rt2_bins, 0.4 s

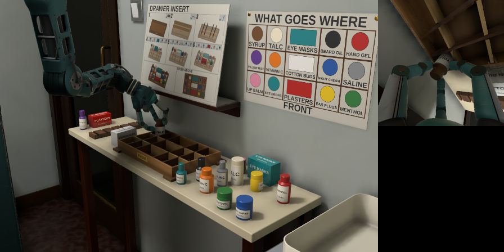R 448 180 901, 46 9 -88, -63 73 -26, 41, tips 0 -29 152, 25 14 152, -25 15 152. Base. Camera -54 -1131 1335, 41 86 -31, 90 -44 -1

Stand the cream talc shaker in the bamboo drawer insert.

0 114 125 155 128 128 128 183 128 128 128 128 128 128 128 128 128 128 128 128
